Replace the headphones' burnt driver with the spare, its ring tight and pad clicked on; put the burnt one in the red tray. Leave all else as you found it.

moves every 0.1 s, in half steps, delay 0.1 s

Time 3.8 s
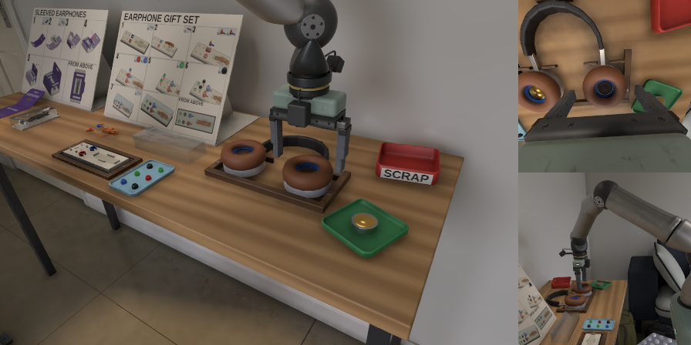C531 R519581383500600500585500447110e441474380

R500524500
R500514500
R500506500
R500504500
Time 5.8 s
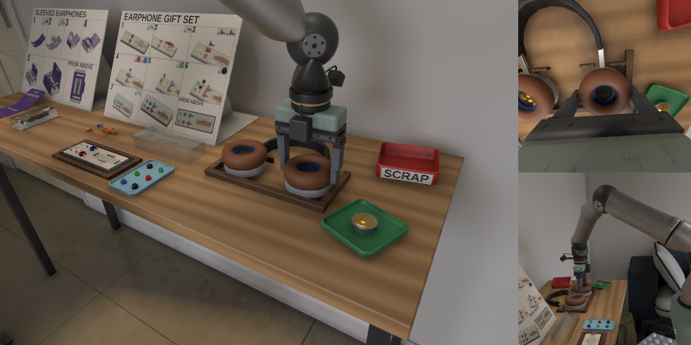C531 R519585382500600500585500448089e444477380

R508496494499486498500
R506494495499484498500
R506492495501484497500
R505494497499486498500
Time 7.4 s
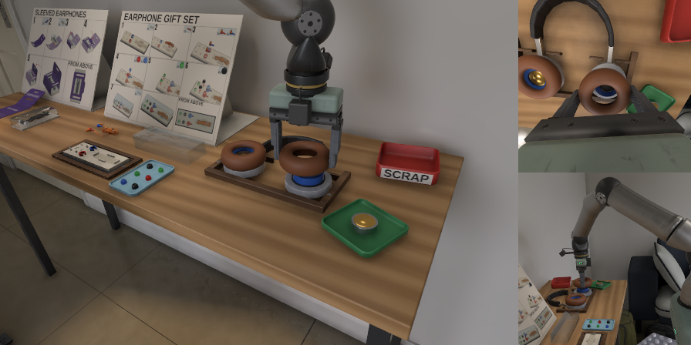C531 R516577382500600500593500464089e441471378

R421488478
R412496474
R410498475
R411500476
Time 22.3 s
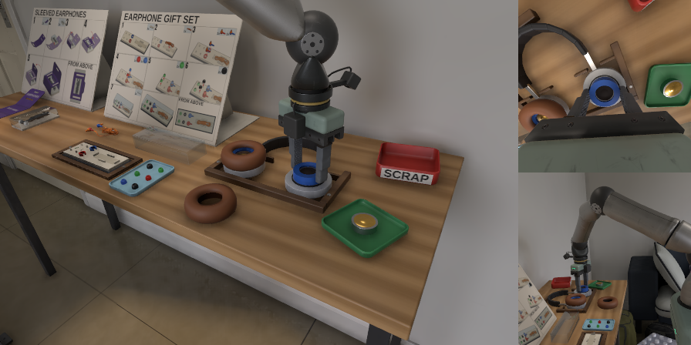C531 R519585382500600500567500426055e442479383

R500500500500398500500
R500500500500398500500
R500500500500398500500
R500500500500398500500
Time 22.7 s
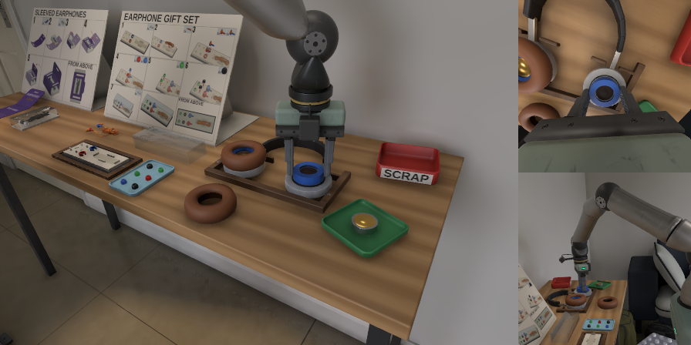C531 R519585382500600500600500496055e444475377

R499500498500396500500
R500500500500398500500
R500500500500398500500
R500500500500396500500
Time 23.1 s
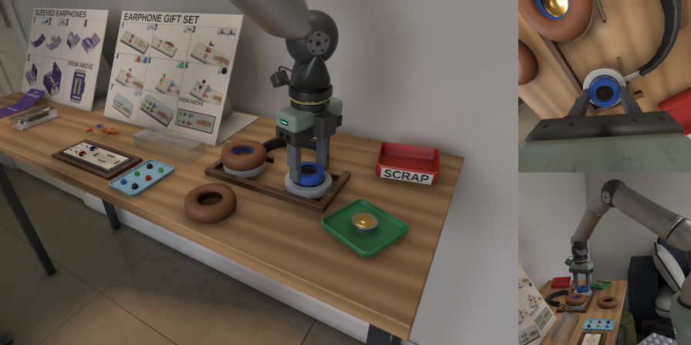C531 R519585382500600500572500569055e447473370

R500500500500398500500
R500498500500398500500
R500498500500398500500
R500498500500398500500
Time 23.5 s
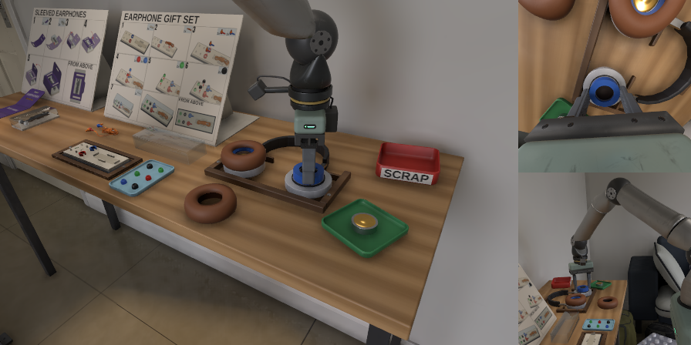C531 R519584382500600500501500600055e449471363

R500500500500398500500
R500500500500396500500
R500498500500396500500
R500498500500398500500
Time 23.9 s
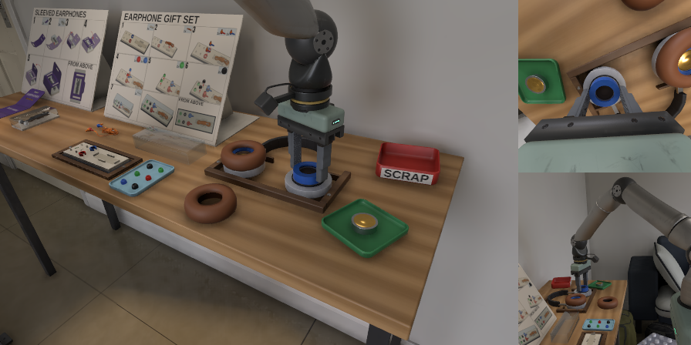C531 R519584382500600500422500563055e453471354

R500500500501398502500
R500500500501398502500e515508459
R500498500500398500500
R499498498500398500500
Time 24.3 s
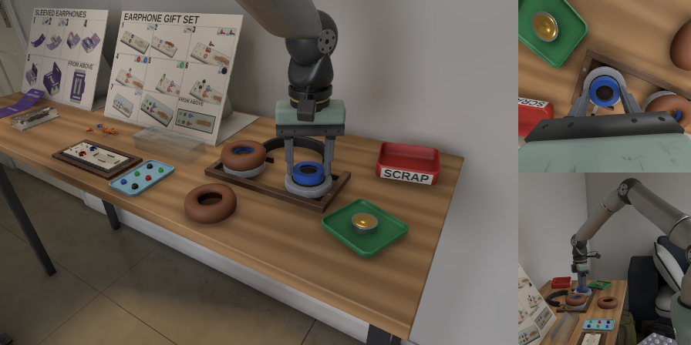C531 R519584382500600500401500489055e455472346

R499498498501398502500
R500500500501398502500
R501500502500398500500
R500498500500398500500
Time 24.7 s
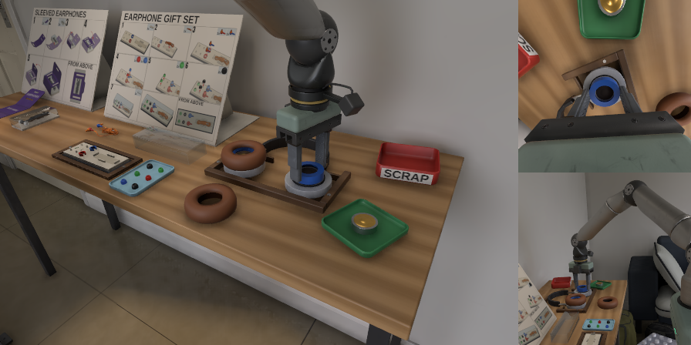C531 R519584382500600500431500428055e457474341

R499498498501398502500
R500500500500398500500
R500500500500400500500
R500498500500416500500
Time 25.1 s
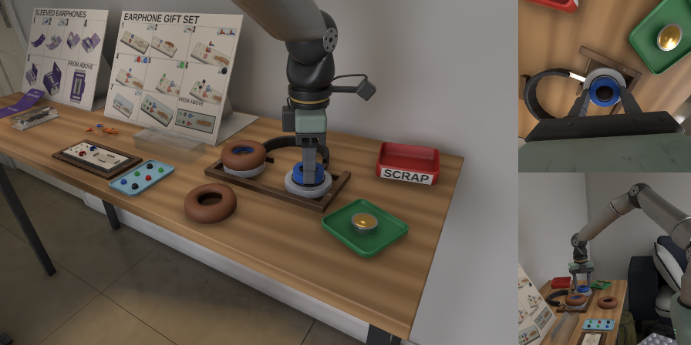C531 R519584382500600500503500400055e459477335

R500498500500436500500
R500494500500464500500
R500490500
R500490500
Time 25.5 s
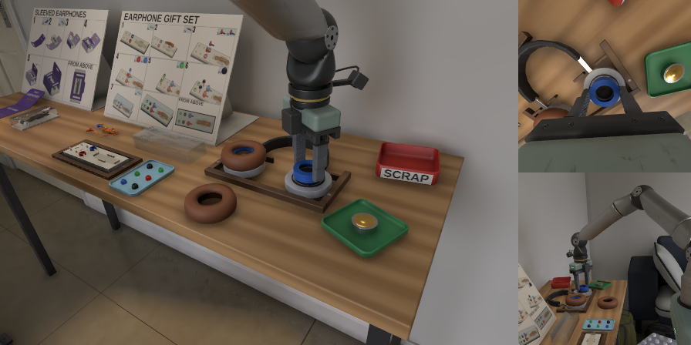C531 R519583382500600500542500409055e460478331

R500494500
R500496500
hold
hold
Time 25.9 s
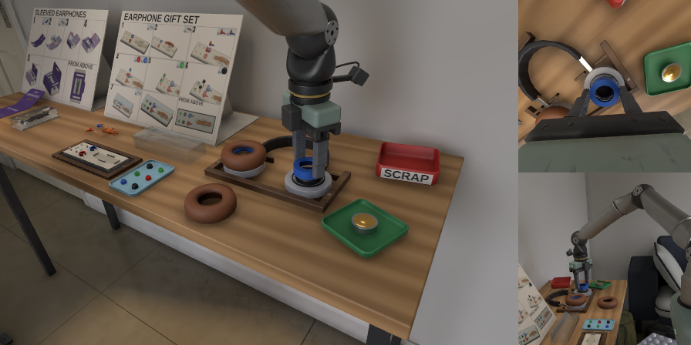C531 R519582382500600500541500409055e460478331

hold
R497488499500506500500
R494478492500512500500
R480482474500520500500
R464492458501526502500
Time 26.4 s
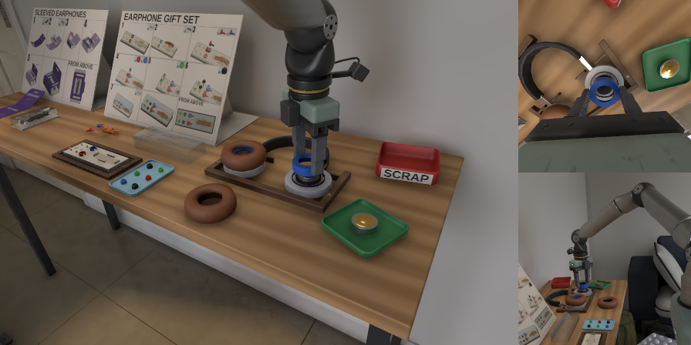C531 R518579381501600500535500406055e458473329

R452496442501524502500e472458458
R443498430500518500500e466454452
R440504428500510500500
R442514431498504501500
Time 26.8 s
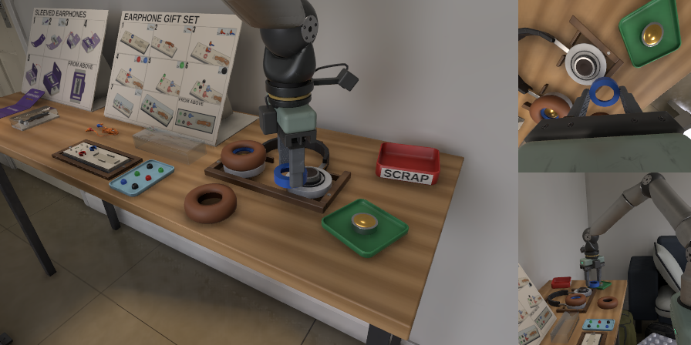C531 R507578367501600500520500402055e451463319

R457532448499502503500
R474546466
R487548484
R495536496
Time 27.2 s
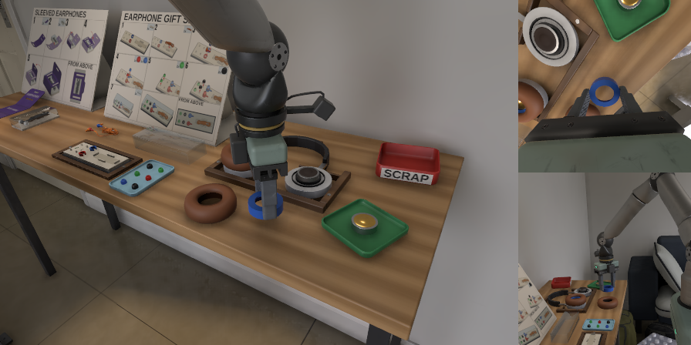C531 R499586357499600500518500402055e450464316

R500524500
R501516502
hold
R502502499499500498517
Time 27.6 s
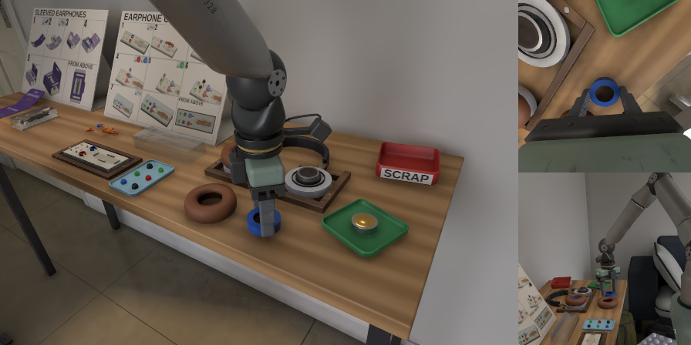C531 R498591357499600500518500402055e452466317

hold
hold
R500500500
hold
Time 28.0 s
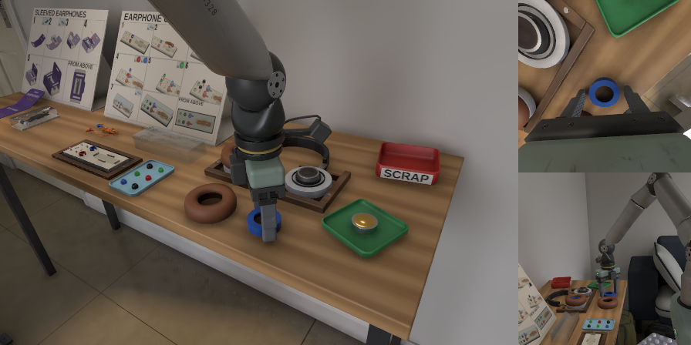C531 R498591357500600500518500402072e452466317

hold
R500482500500502500500
R501462502500504500486
R511446512500504500500
R525440530501504502500
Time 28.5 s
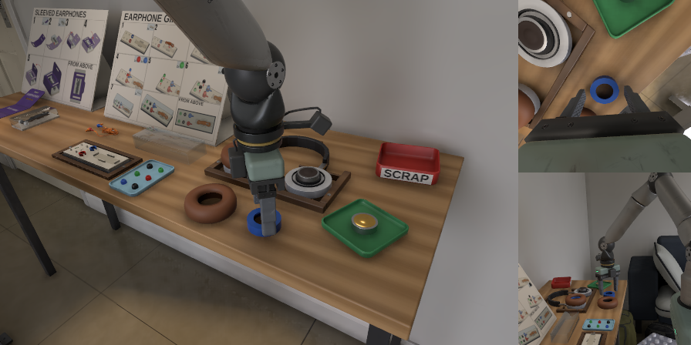C531 R499585357500600500516500401058e449462317

R541458553501506502500
R557480570500506500500
R561496574500506500500
R557500570500506500500
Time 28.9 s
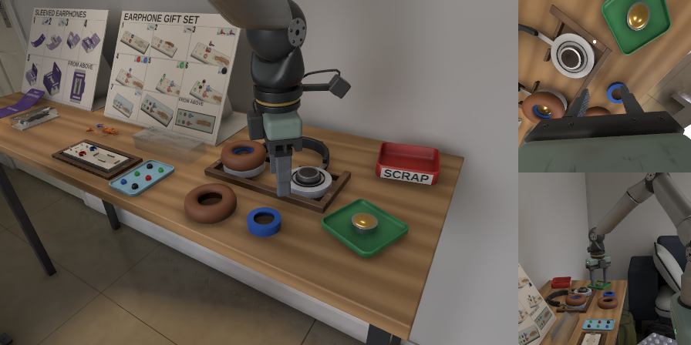C531 R509578370500600500512500401058e454467325

R547504557
R536506542499504498500
R520506526
R509506513
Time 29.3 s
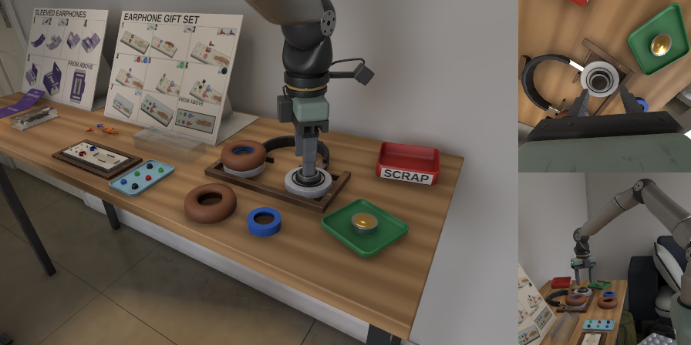C531 R518578381500600500509500400058e458474333

R505506504
R503504501
hold
hold
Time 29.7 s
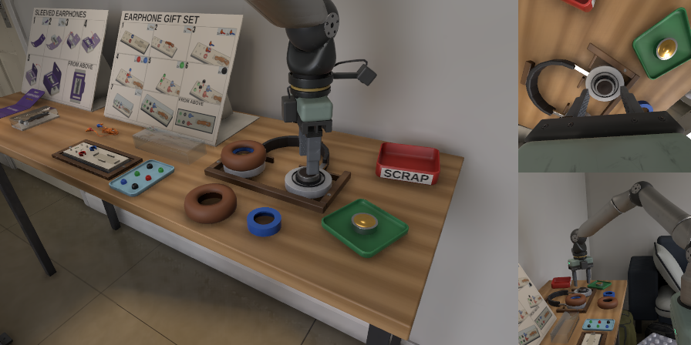C531 R519579382500600500509500400058e459475333

hold
R500508500
R500518500
R500522500
R500522500
